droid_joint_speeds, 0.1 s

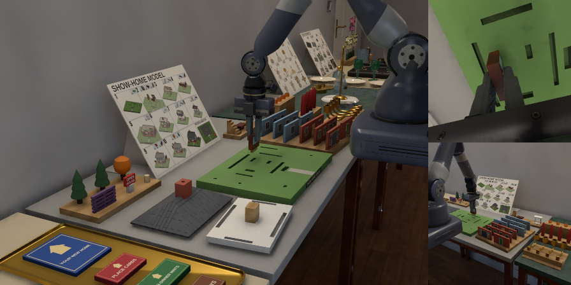R joints -14 47 99 0 33 -75, 456 101 94, 0 0 -100, -100 2 0, 13. Torso joints 590. Base. Camera -65 1354 509, 44 -84 -30, -89 -46 -1

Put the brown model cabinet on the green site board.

[-0.01, 0.12, -0.01, 0.00, -0.11, 0.01, 1.00, 0.001, 0.000, 0.000, 0.00]
